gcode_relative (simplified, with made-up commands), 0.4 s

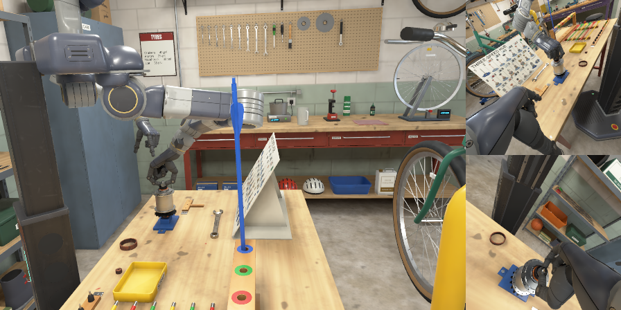R 254 -11 1003, -1 0 -100, -75 66 0, 5, tips 17 32 107, 18 60 109, 7 45 63, -10 43 56, -22 42 51. L 326 290 1057, -25 -6 -97, -24 97 0, 71, tips 15 12 123, 15 -104 124, 6 -44 74, -10 -40 66, -21 -39 60. Base. Camera -221 -1005 1393, 60 76 -26, 78 -63 -3

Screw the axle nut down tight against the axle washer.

T1 G91 G1 X0.0 Y0.0 Z0.0 A0.0 B0.0 C0.0 S11.7
T1 M100 (thumb) -3.0 -17.2 7.3
T1 M100 (index) -2.3 16.5 7.2
T2 G91 G1 X0.0 Y0.0 Z0.0 A0.0 B0.0 C0.0 S71.0
